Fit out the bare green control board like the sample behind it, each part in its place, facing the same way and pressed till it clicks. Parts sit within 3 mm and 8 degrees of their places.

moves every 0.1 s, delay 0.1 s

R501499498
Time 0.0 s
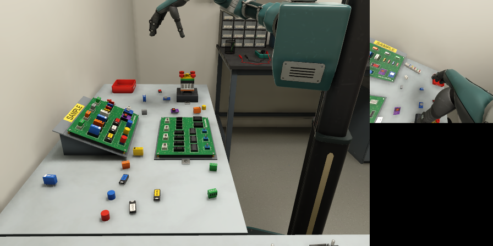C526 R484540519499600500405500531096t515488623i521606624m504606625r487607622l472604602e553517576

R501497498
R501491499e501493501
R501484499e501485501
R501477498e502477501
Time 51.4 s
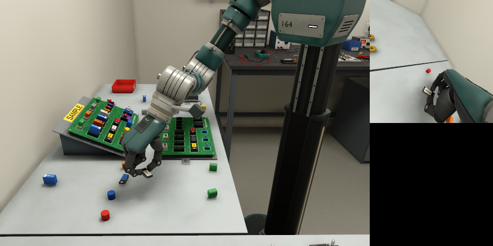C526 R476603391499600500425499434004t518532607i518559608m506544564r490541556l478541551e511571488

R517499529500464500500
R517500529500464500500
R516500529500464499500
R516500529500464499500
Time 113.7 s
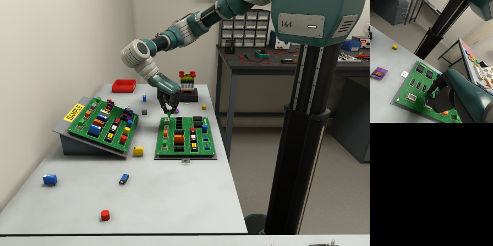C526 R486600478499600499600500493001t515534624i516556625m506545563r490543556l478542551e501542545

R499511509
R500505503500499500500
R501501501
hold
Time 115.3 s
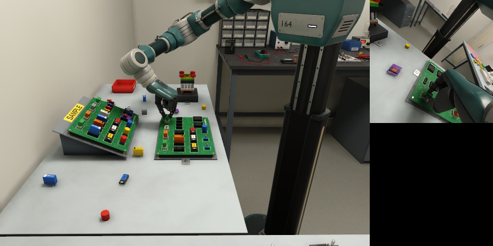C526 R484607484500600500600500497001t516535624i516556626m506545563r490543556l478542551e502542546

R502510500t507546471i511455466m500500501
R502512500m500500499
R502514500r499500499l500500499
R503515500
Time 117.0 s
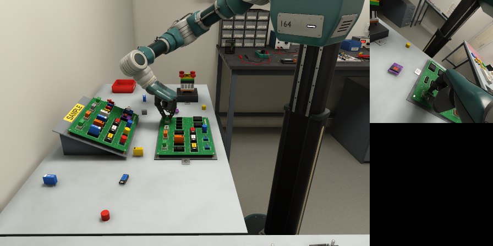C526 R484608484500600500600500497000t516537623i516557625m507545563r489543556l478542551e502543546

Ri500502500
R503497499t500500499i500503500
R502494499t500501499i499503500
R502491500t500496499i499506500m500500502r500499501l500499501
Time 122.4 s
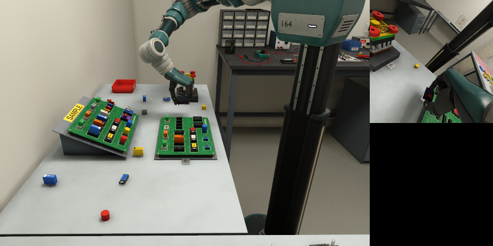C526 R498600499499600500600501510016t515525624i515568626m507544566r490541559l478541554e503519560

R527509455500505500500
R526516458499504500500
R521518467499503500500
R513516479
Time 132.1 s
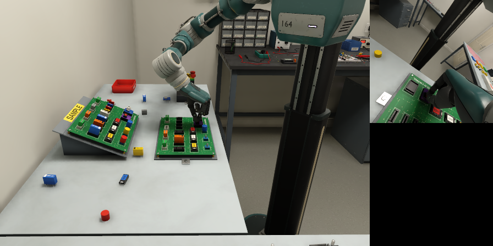C526 R511606475500600500600500498000t512540625i517548625m506544566r490542559l478541554e507546548

Rt506527488i505477488r500501499e519522498
Rt506528488i505476487r500501498l500501499e524528496
Rt506529487m500501499e525529494
Ri505475486e527529491
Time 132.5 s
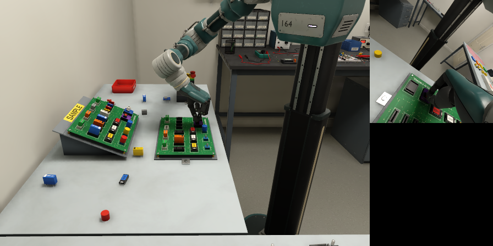C526 R511606475500600500600500498000t512540625i517547624m506544565r490543558l478541552e512553547

R501501499l500500499e528529488
Rt506528488i504477488e523523489
hold
R501501500i504477487
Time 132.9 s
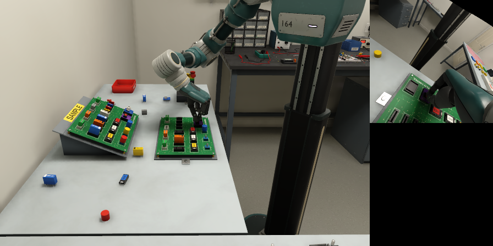C526 R512606475500600500600500498000t512540625i518547624m506545564r490543557l478542551e522564543

Rt506529487i504475487
Rt506527488i504477488
Rt505524490i503480490
R502498500t506519492i502486493m500499501r500499501l500499501
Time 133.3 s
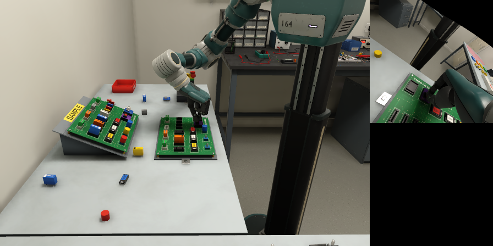C526 R511606475500600500600500498000t511540625i518546624m506545564r490543557l478542551e523565542

R502494501500501500500t505504497i499502499m500499505r500498503e496494505
R503490508500504500500t505488500i498518501m500500506r500498507l501498505e493482518
R504488519500508500500t504483501i497521501m500500506r500499505e493467534
R506490530500513500500m500500505e499454547
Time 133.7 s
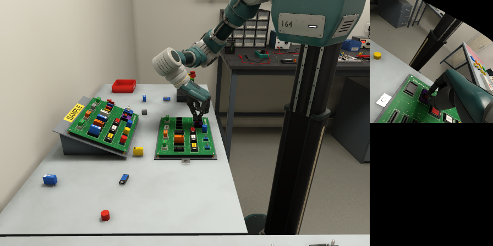C526 R512604476500600500600500496000t513539623i517552624m506544568r490541560l478540553e522562545

R508495538500517500500m500499504r500500502l500500502
R510498542500520500500m500500502e539470544
R511499545500522500500m500500501r500500502l500500502e558481538
R511501549500523500500r500500502e570490529
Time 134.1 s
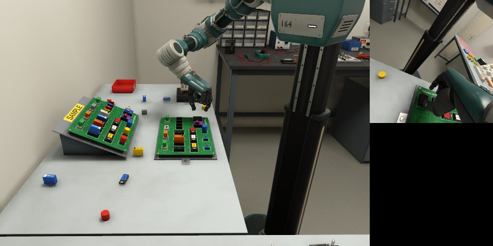C526 R514602491500600499597500474017t515525625i515569626m507544574r490541564l478539557e528546563

R510502551501523500500l500500502e574493520
R509506550501522500500
R509511546501521500500
R507515538501518500500e550502497
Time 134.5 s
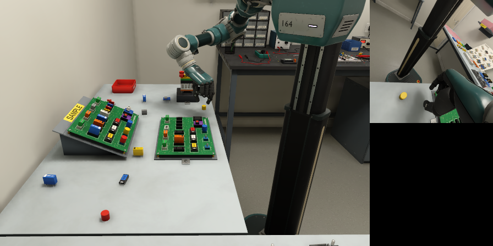C526 R518602511500600499583499445017t515524625i515569626m507544574r490541566l478539559e557542572

R505514525501512500500l501500500e534510491
R503511512501506500500e519511491
R501506503
hold
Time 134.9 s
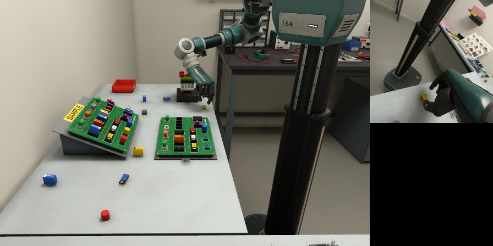C526 R521608523500600499572500430017t515524625i515569626m507544574r490541566l479539559e572544570

hold
hold
hold
hold
R499500497
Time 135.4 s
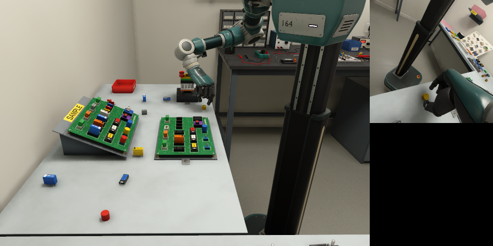C526 R520608523500600500571500430017t515524625i515569626m507544574r490541566l479539559e572544570

hold
hold
hold
R500503499
R500507499
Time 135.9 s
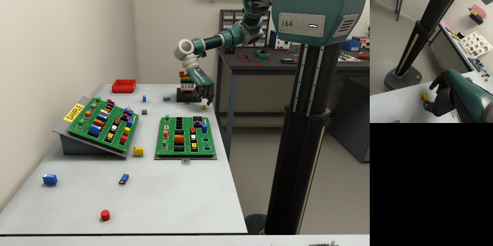C526 R520608523500600500571500430017t515524625i515569626m507544574r490541566l479539559e572545570

R500510499
R500509499
R500507499
R500505499
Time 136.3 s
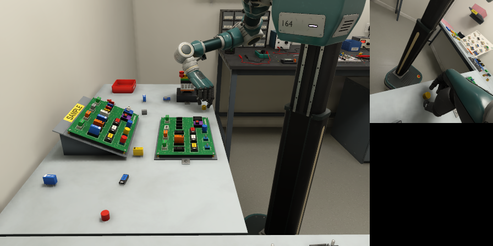C526 R520612523500600500571500430017t515524625i515569626m507544574r490541566l479539559e572546569

hold
hold
hold
Rt500506500i500494500
hold
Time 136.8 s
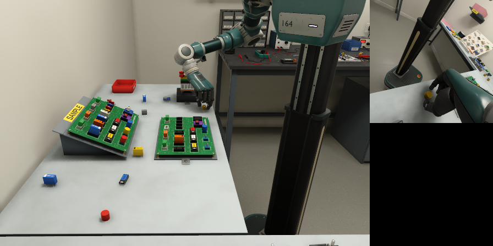C526 R520613523500600500571500430017t515524625i515569626m507544574r490541566l479539559e571546569

Rt500506500i500494500
Rt500505500i501494500
Rt500505500i501494500
Rt500501500i500497500
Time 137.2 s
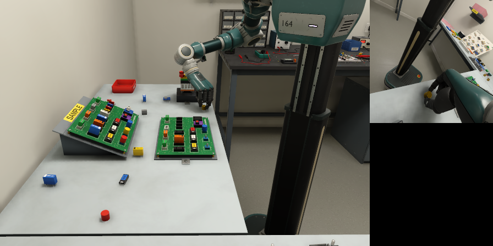C526 R520613523500600500571500430007t515531625i515562626m507544574r490541566l479539559e571546569

Rt501505498i501494498
Rt501510497i501490497m500500497r500500497l500500498
Rt501513496i502488496
Ri502489496m500500497r500500497l501500497
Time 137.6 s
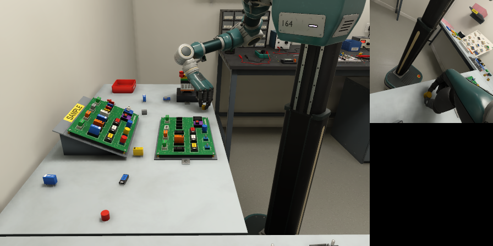C526 R520613523500600500571500430005t515532625i516560626m507544573r490541565l479539559e571546569

R500498498t501513496i502488496m500500497r500500497
R500493498m500500497l501500498
R500485497m500500497r500500497l500500498
R500478495
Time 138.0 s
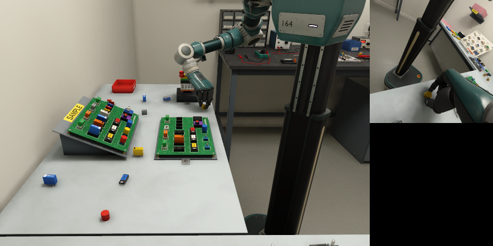C526 R520612522500600500571500430005t515532624i516560626m507544569r491540561l480539556e571546569

R500474486m500500497r499500497l500500498
R499472474
R498474462m500500497r500501498l500501498
R498478452
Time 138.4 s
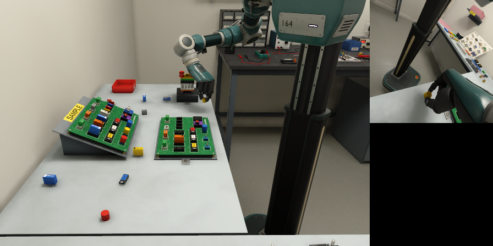C526 R520602517500600500571500430005t515532624i516560626m507544566r490540558l479539553e570545570

R497485447m500501498r500501499
R497493445
R498498445r499501499l500501499
R498500445e461524478
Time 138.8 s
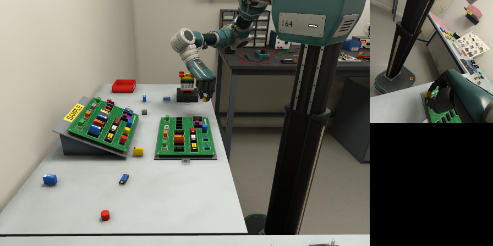C526 R519595497500600500572500430005t515532624i516560626m507545563r490541557l479540552e556550567

R498500445e462525473
R498500444m500500499r500501499e463525468
R498502445e466525463
R498504445e471526458
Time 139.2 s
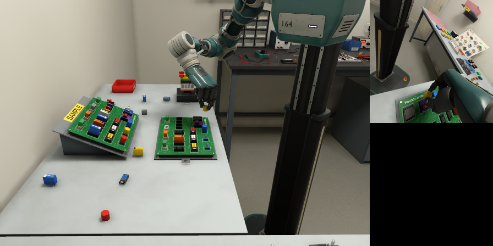C526 R518595475500600500571501430005t515532624i516560626m507545563r490542556l478541551e540560557

R499509449e479524458
R499515455e488520463
R500518467
R501516481
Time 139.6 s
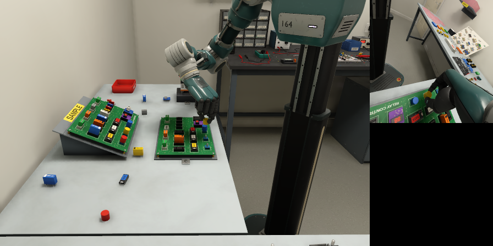C526 R516599454500600500571500430005t515532624i516560626m507545562r490543556l478541551e530570540

R502511492
hold
hold
hold
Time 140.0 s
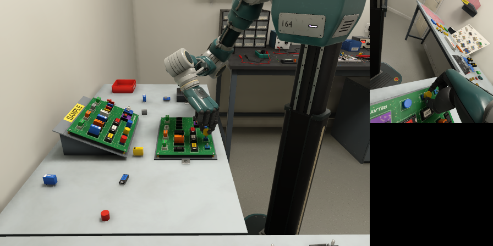C526 R516604449500600500571500430005t515532624i516560626m507545562r490543556l478541551e530572535

hold
hold
R502499501
hold
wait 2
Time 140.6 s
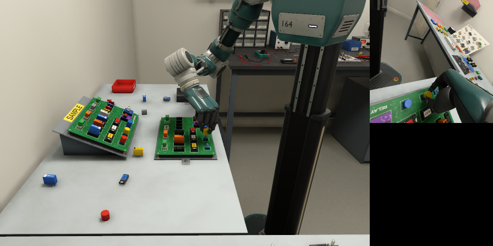C526 R517604450500600500571500430005t515532624i516560626m507545562r490543556l478541551e530572536

R501501499
R501502499
R501503499
R501504500
R501504500
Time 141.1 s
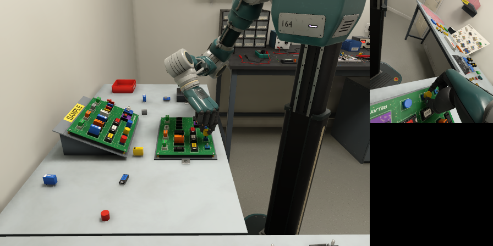C526 R516604449500600500571500430005t515532624i516560626m507545562r490543556l478541551e530572535

R501504500
R502503500
Rt502512497
hold
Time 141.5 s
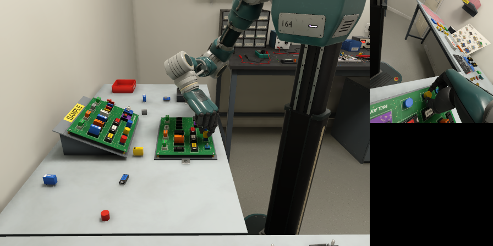C526 R516606449500600500571500430005t515532624i516560626m507545562r490543556l478541551e531572536

hold
Rt501506498i501494498
Rt499500500i500500501
Rt500499500i500501500
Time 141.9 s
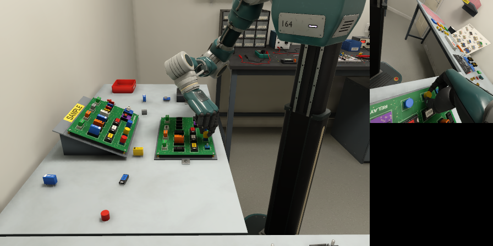C526 R516606449500600500571500430006t516532625i516560626m507545562r490543556l478541551e531572536

Rt500499500i500501500
Rt500498500i500502499
Rt500498500i500503500
Rt500496500i499505500m500499504r500500503l500500502
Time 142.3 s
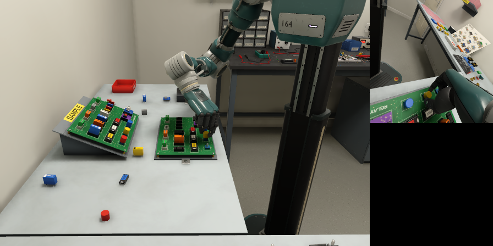C526 R517606449500600500571500430009t515530625i516562626m507545562r490543556l478541551e531572536

Rt500498500r500499504l500499503
Rm499499508r500498507l501498506
Rm499500505
Rm500501504r500500503l500500503
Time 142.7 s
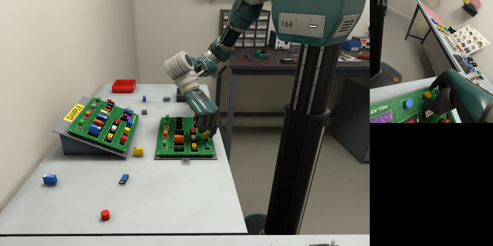C526 R517606449500600500571500430013t515527625i515567626m507544567r490541561l478540555e531572536

Rm500500502r500500502l500500502
R501498500m500500502r500500502
R501495500m500500502
R501492500m500500502r500500501l501500501
